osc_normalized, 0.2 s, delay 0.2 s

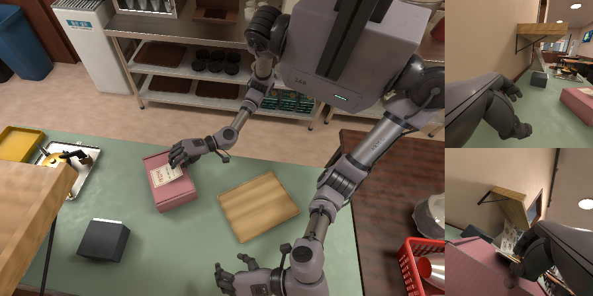R 411 -335 105, 67 -40 -62, 52 -34 79, 19, tips 15 28 124, 22 63 126, 5 63 126, -12 63 121, -32 64 109. L 584 13 140, -18 -67 -72, -87 45 -20, 56, tips 15 -11 125, 24 -82 126, 5 -82 125, -14 -82 122, -36 -83 109. Base. Camera 683 54 885, -46 -31 -83, -56 83 0

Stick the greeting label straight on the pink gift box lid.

[0.002, 0.013, -0.002, 0.163, 0.153, 0.012, 0.65, 0.000, 0.000, 0.000, 0.000, 0.000, 0.000, 0.000, 0.000, 0.000, 0.000, 0.000, 0.000, 0.000, 0.000, 0.000, 0.000, 0.000, 0.000, 0.000, 0.000, 0.000, -0.18, 0.000, 0.000, 0.000, 0.000, 0.000, 0.000, 0.000, 0.000, 0.000, 0.000, 0.000, 0.000, 0.000, 0.000, 0.000, 0.000, 0.000, 0.000]
